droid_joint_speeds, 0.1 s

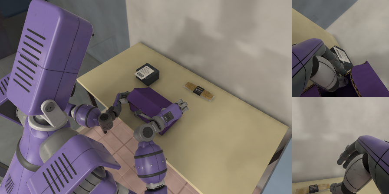R joints 44 40 -37 136 -22 -68 92, 529 -134 224, 75 32 -59, 66 -46 59, 43, tips 15 18 124, 21 76 125, 4 76 125, -12 77 121. L joints 39 33 -61 119 -58 -85 172, 486 118 114, 94 -32 -10, -32 -95 3, 1, tips 16 -37 124, 21 -53 125, 4 -52 125, -13 -50 121. Torso joints 426. Base. Camera 102 -414 893, 42 47 -77, 73 -68 -2

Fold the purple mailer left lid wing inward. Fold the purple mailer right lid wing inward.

[0.58, -0.41, -0.58, 0.03, -0.05, -0.66, -0.87, 0.55, 0.000, 0.000, 0.000, 0.000, 0.000, 0.000, 0.000, 0.000, 0.000, 0.000, 0.000, 0.000, 0.00, 0.00, 0.00, 0.00, 0.00, 0.00, 0.00, 0.99, -0.011, 0.000, 0.000, 0.000, 0.000, 0.000, 0.000, 0.000, 0.000, 0.010, 0.009, 0.000, 0.001, 0.000, 0.000, 0.00]
